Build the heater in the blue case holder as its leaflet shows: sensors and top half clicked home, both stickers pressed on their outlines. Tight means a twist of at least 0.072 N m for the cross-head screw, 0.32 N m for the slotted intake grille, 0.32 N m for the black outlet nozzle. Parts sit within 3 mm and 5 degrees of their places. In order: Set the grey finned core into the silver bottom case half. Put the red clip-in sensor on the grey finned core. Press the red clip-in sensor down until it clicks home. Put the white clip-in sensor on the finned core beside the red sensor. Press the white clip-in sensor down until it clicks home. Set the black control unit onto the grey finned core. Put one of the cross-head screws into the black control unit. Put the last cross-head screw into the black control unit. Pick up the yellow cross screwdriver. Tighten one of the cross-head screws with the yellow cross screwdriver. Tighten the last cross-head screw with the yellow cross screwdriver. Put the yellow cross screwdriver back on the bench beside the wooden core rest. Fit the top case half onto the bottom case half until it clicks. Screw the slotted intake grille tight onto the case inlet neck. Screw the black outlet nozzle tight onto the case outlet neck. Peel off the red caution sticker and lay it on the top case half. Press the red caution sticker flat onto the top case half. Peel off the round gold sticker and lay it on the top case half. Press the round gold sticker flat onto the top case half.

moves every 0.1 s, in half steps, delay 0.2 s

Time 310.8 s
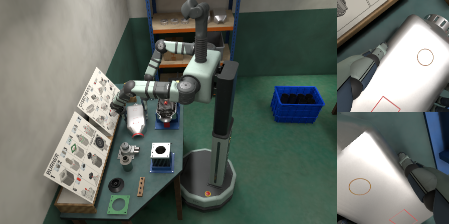C543 R422802571419551471557580481025t549587560i522621581m503629585r485622581e476698614 L415801565580552528558421481027t547413563i522378579m503370584r485377580e435705515

Li502505505r502504505
Rt493499505 L516498508i502506506m502504505
Rt493499506i500499501 Li502505506m502504505r502505506
Rt493499506
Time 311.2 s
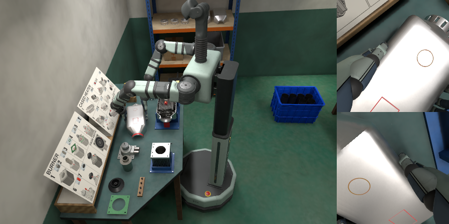C543 R422802571419552472558579481025t547587561i522621581m503629585r485622581e476698613 L415801565580553528558421482026t547413563i522378580m503370584r485377580e435705515

Lr502505505
Rt492499506 Li502506506r502505505
Li502506506r502506506
R490494497t493498507 L518498504i502506507m503504505
Rt493498507 Li502506507
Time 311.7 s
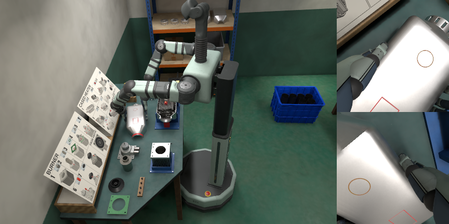C543 R422802571419552472558579481024t546588561i522620582m503629585r485622581e476698613 L415801565580553528559421482026t547413563i522379580m503370585r485377580e435705515

Rt493498507 L519500505i502507507m503504504
Li502506506r502506507
Rt495498506i500501500 Li502506506m502505504
R489496493t496497506 Li502507507
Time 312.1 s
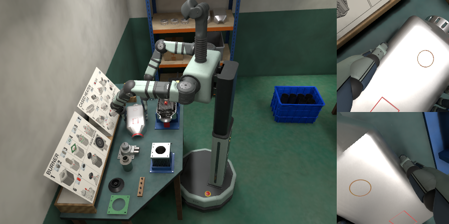C543 R422802571419552472558579481024t544588562i522620582m503629585r485622581e476697614 L415801565580553529559421482026t547413563i523379580m504371585r485377581e435704515

Rt497497506 Lm501505505r502507507
hold
Rt497497506i500500499 Li502507507r503507507
Rt497497506i500499500
R489494496 Li502507507r503507507
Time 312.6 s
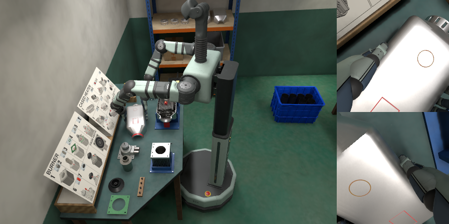C543 R422802571419552472558579481025t545588563i522621582m503629585r485622581e476698613 L415801565580553529559421482025t547413563i523379581m504371585r485378581e435704515

R491494495497500510500t497497506 L520498509r502507508
R493492495497500512500i500501500 Li502507508m500505505
R493492495497500515500
R493492495497500515500 L522498508m500505505
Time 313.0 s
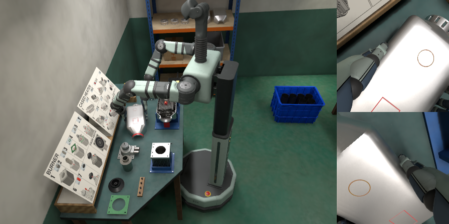C543 R422802571418551472556580481025t547587563i522620581m503629585r485622581e476697614 L415801565580553529559421482025t547413563i523379581m504371585r485378582e435704515

R493492495496500514500i500500499 Li502506506r503507507
R495490497497502515500 L523500510i502507507m501504505
R495492497497502515500i500499500 Li502506506
R492492496497500515500 Li502507506m501504505
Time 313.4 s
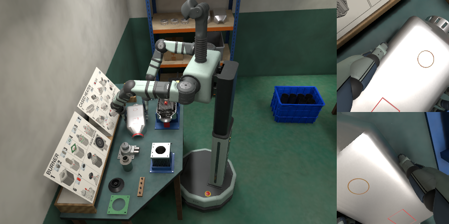C543 R423801571415545472551583479025t547587563i522621581m503629585r485622581e476697615 L415801565580553529559421482025t547413563i522379581m504372586r485378582e435704515

Ri500499501 L520498509
Ri500500499
Ri500499500 Li502507507
Rt496498505i500500499 Lm500504505
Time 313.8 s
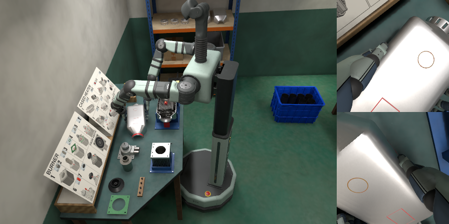C543 R424801571413541473547586479026t547587563i522621581m503630585r485622581e477698616 L415801565580553529559421482025t547413563i522380581m504371586r485378582e435704515

Ri500499500 Lm500504504
Ri500500499m501499500 Lm500505505
Ri500499500 Lm500504504
Ri501500498 Lr503506506
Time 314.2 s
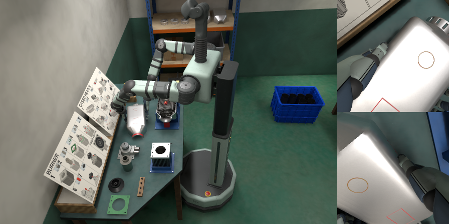C543 R424801571413542473548585479025t547587563i522621581m504629585r485622581e477697616 L415801565580553529559421482025t547413563i522381582m504372587r485379582e435704515

R486492496i500499499m500499501
R486490496i501501497 L523498507m500503503
R486486496t496499505i500500497 L522494505m500503502r503505505
R486482496i500502495 L522488505i502506506m500503502
R486478496i500502494 L523482507m500503502
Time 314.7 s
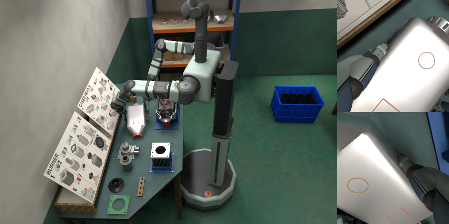C543 R424800571413542473548585479026t547587563i523622580m504629584r485622581e477697616 L415800565580553529559421482024t547413563i522381582m504372587r485379583e435704515

R486472496t497499504i500499500 L523476507i502505506m500503501r503505504
R485468494i500499503r500499501 L522472508i502505505
R488470494t497498505i500498504m499498502r500499502 L521474507m500506503r502505505
R488474494i500498503 L521480507m500503502r502506506
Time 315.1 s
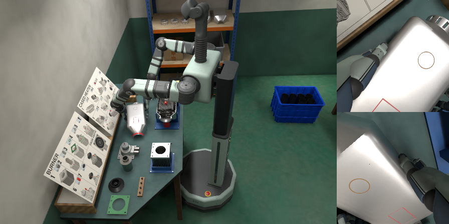C543 R424796572413541473547586479025t546588561i523622577m504630584r485622581e477693617 L415797565580553529559421482026t547413563i522379581m504371586r486378581e435700514

Rt497497506i500498504m499497504 L519488505m500500499
R488490497t497496507i499497504m500496505r500497503 L518494506
Rt497496507i500499502r500496504 Lm500504504r502506507
Rt497497507i500499502m500498503r500498502 Lm500504506r502508509
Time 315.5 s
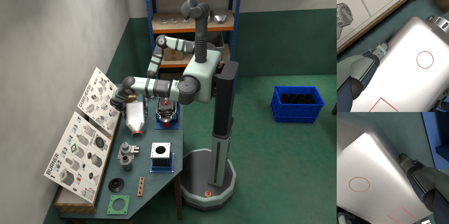C543 R424793571413541472547586479025t546588562i523622579m504630584r485622582e478691617 L416793565580553529559421481026t547413563i522378580m504371583r486377580e435697514

Rt496498506i500498502r500500499 Li502508509
R488490497t497498506i500499501 L521496507r501507508
R488476494r500501499 L521480507i503509509m501505506r502508509
R485458494t498497505m499499501 L522462508i503508508m501503504
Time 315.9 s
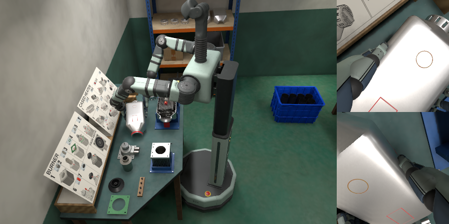C543 R424793571413542473548585479025t545587564i522620582m504629586r485621583e478691617 L415793565580553529559421482026t547413563i522378580m503371584r486377580e435697514

R486442496t498498504 L523446510i503508508m501504504
R489432499496500508500t500497505 L524438511502504493500i503509509m501505506r501508508
R493426508t502495506i500499500 L526432517
R495424517t502495506i499496503 L530430525m500506506r501508509
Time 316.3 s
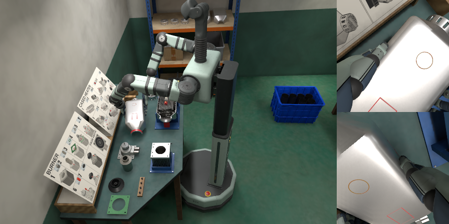C543 R424785571413542473548585479024t543588563i523621581m504629585r485622582e480683618 L416785566580553529559421482026t547413563i522379580m504371585r486377580e436689512

R499424524496498508500t503495506i499499500 L530430532501504494500m500505505r501509509
R502424532495498509500t503495505i499496503 L533430535
R503424533t503496504i499499498 L533430535501502494500m500505506
R505424532496498508500 L532430534
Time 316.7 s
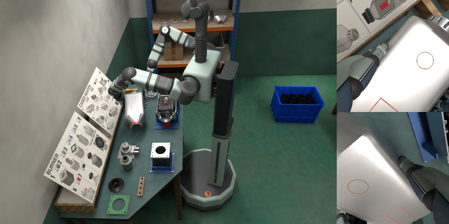C543 R426770576413541472548585479025t545587564i523620582m504629585r485622582e488671624 L417770570579554529560422483025t547413563i522379581m504372586r486378582e439678512

R505424532496498508500t502497503i498498499 L530428532m500504504
R506424533t502497503i498499499 L528430532499504493500m500503503r500506506
R506426533495498507500i499499500m499497503 L526430533499502493500
R506426533t504497502i499499501 L525430531m500502502r500505504
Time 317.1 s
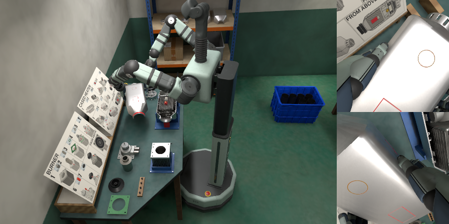C543 R429755584413540470547585478026t546586564i522620579m504630584r485623581e499661631 L421756576579554530560421484024t547413563i523380582m504373588r486380584e444669513

R508434529i500499502m499496504r500498502 L524438527500502497500r500504504
R506446523498500507500m499496505 L520450522500502497500i502506506m499501501r500503503
R502468512t504498501i500499502 L517472512m499500500
Rt504499499i500499502r500498503 L511490504i502505505r499502502
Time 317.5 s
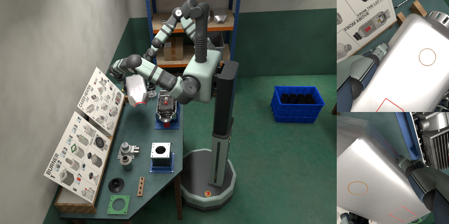C543 R432741591413539468547586477027t547585565i522620579m504630584r485623580e510654636 L423742582579554530560421485023t547413563i523381583m504374588r486381585e447664514

R493496498t502500499i500499503m499495506r499497503 Lm499499500
Li501505504m499499499r499501501
Rt501500499 Lm500499499r498501501
Ri501498503m499494506r500497503 Li500505504m500499499r498501500
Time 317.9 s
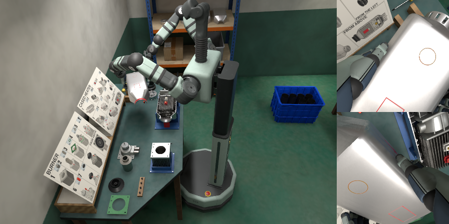C543 R432739592413538468546586477028t549585564i522621580m504630584r485622581e511654636 L424740583579553530559421485024t547413563i524381583m503372587r486381585e448663514

Rt498501499r500497504 Li500504505m500499499r498501500
Rt497502499i501498503m499495505r500498503 Lr498501501
Rm500495505r501497503 Li500506506r499502503
Rr501498502 Li499506506
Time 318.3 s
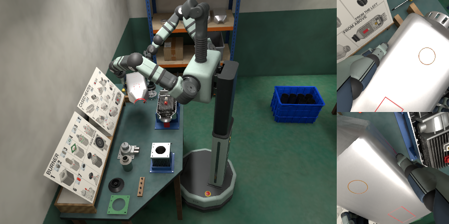C543 R432739592413538468546586477027t548586563i522621581m503629585r485621582e511654636 L424740583579553529559421484026t547413563i524379581m503371586r485379582e448663514

Ri501498502 Lr499501502
Rm500495506 Lr499501501 B498500499
B497501498
Ri502498502 B496501497
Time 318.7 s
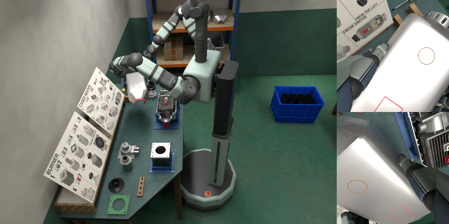C543 R432739592413538468546586477025t547587563i522621581m503629585r485621582e511654636 L424740583579553529559421484026t547413563i523379581m503371586r485378582e448663514

Rm500494506 Lr500501500 B495501496
B493501495
Li499505505r500500499 B492501494
B492502494
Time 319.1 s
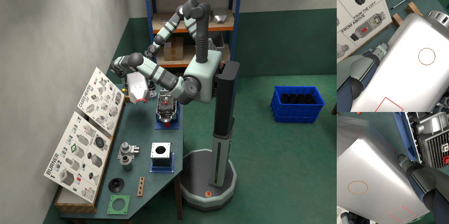C543 R434739592413538469546586477025t546587563i523621581m504629585r486622582e514654635 L426740583580553529559421484025t547413563i523380582m503371586r484379583e449663514

Lr501500498 B491502494
Ri500498502 Lr501500498 B490502493
Lr501500498 B490502493
Lr501500498 B490502492
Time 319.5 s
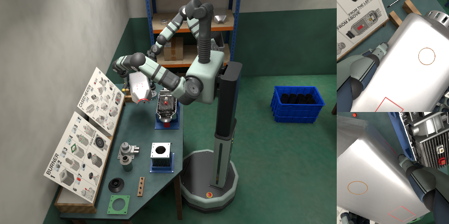C543 R438739592413538470546586476025t546587563i523620581m504629585r486622582e520654634 L430740583580553527558421483025t547413563i523380582m503371586r485379583e452663513

Ri500498503 Lr501500497 B490502492
Rm499494506 B490502493
Rr499498502 B490502493
Ri501499501m500494506 Li498505506m500499499r500500497 B490502493
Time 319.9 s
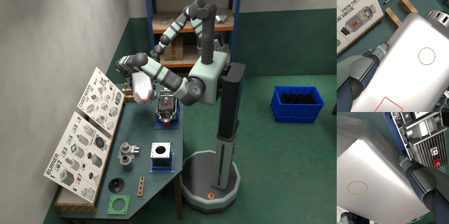C543 R443739592412538472545586475025t546587563i522621581m504629585r485621582e525654632 L435740583581553525558421481026t547413563i523379581m503371586r485379582e455663513

Ri501499501r500499502 Li498506507r500501501 B491502493
Lm501500499r500500502 B492501494
Lr500499502 B493501495
Rr500496504 Lm500501501r500500502 B493501495
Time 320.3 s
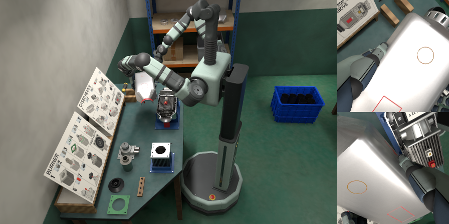C543 R448739591411538474544586474025t546587563i522621582m503628586r485621583e530654630 L439740583581553524557421480027t547413563i522378580m503370584r486379580e458664513

Rm500494507r500499501 B494501496
Rr500497503 Lm500501501 B496501497
Rm500494506r500498502 Li499506506m500500499 B497501498
Ri501499501m500495506r500499501 Lm500501500
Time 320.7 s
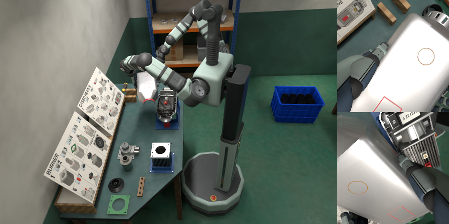C543 R451739591411538475544586473025t546587563i522621581m503629586r485621582e534654629 L442740583582553523557421479026t547413563i522379581m503371586r486378582e460664512

Rr501500500 Lm500500499
Rm501495506 Lm501500499 B499500499
Ri501498502m501491509 Lm501499498 B498500498
Rr500499500 L512498498m501499498 B497501497
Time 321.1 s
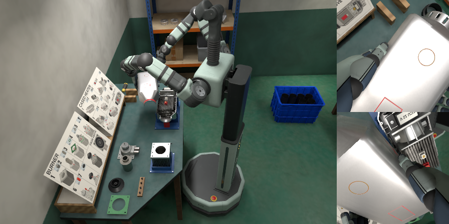C543 R452739591411538476544586473026t546587563i523621581m503630585r485622582e534654629 L442740583582553522557421479025t547413563i522380582m503372586r486379582e460664512

Lm500500497 B495501497
Rm500493506r500499501 Li499505506m500500497 B494501496
Rm500494505 Lm500499497 B493501495
Rm500495505r500501500 Lm500498496 B492502494
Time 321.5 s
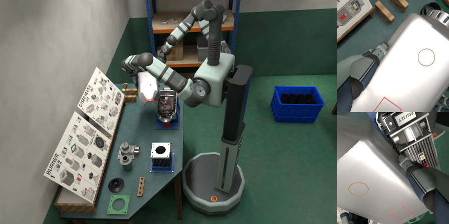C543 R453739591411538476544586473025t546587563i523620581m504629586r485621582e537654628 L444740583582553522557421479026t547413563i522379581m504371585r486378582e462663512

Rm500494506r499500500 Li499506506m500499501r499500501 B491502494
Ri500498502 Li499506507m500500501 B491502493
Rr500499500 Li500506506m500501503 B491502493
Li500505506m500502503r500500499 B490502493
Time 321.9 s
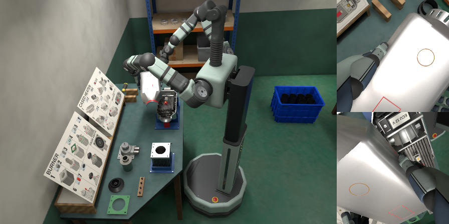C543 R457739591410538478543586472025t546587563i523621581m504629585r485622582e542654626 L448740583582553520557421478027t547413563i522379581m504369582r485378581e464663511

Ri500498503r500500501 Li499507507r500499499 B490502493
Rm499493507r500499501 Lm500501501r501500500 B490502492
Rm499493508r500499501 Li499505505r500501501 B490502492
Ri500498502r501500500 Li499506505r500501501 B489502493
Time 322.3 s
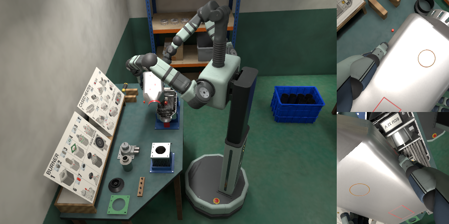C543 R462739590410538480542586471025t546587563i523621581m504629585r485622581e547654623 L453740582583553518556421476026t547413563i523379581m504371586r485377581e467663511

Ri501499501 B490501493
Rm500493507r500500501 Li499507506 B491501493
Ri501498503 Li499507507m500501501 B492502494
Rr500499500 B492502495
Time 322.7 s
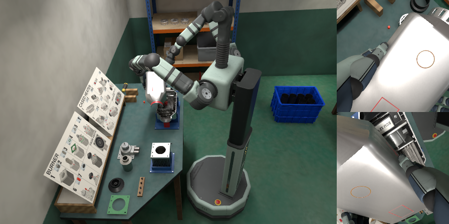C543 R467739589409538482542586470025t546587563i522621581m503629586r486622581e553654621 L458740582583553517555421475026t547413563i522379580m504371585r485378581e470663510

Ri501499501m500493507r500501499 Li499507506 B493501495
Ri501498502 Li499507507r500501501 B495501496
Ri501497502r500501499 B496501497
Ri501498501r500502498 B497501497
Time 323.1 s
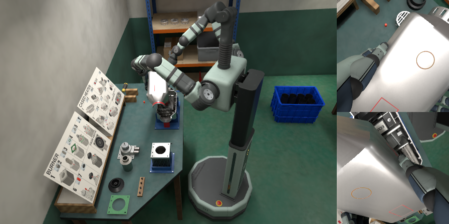C543 R470739589409538484541586469025t546587563i522620582m503629586r485622582e556654619 L461740582583553515555421474025t547413563i522380580m504371585r485378581e472663510

Rm500494506 Li500508508r500501501 B498500498
Li500507507
Ri500499500m500495505 B498500499
Ri500499499 Li499507507r500501501 B497501498
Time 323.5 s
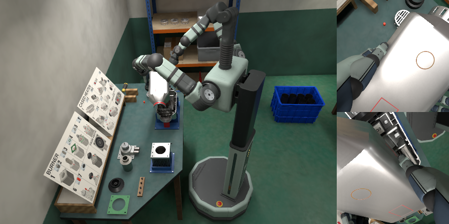C543 R472739589409538484541586469024t546587563i523620583m504628587r485623581e558654618 L462740582583553515555421474025t547413563i522380581m504371585r485378581e473663509

Ri500499499 B495501497
Ri501499499 B494501496
Ri501500498 Lr500502502 B492501494
Ri501501497 Li500506508m499501502 B491502493
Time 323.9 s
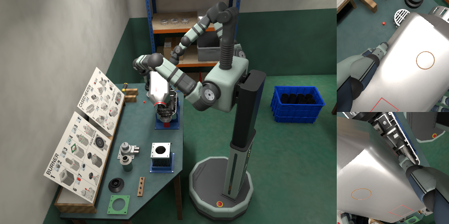C543 R473739588409538485541586469024t546587563i522620583m504628586r485623581e560654617 L463740581584553514555421474025t547413563i522380580m504371585r485378581e474663509

Ri501501496m500496505 B490502493
Ri501502495 B490502493
Ri501502495 Lm500501500r501502502 B491502493
Ri500500498m500493507r499500500 Lr500500501 B492502494
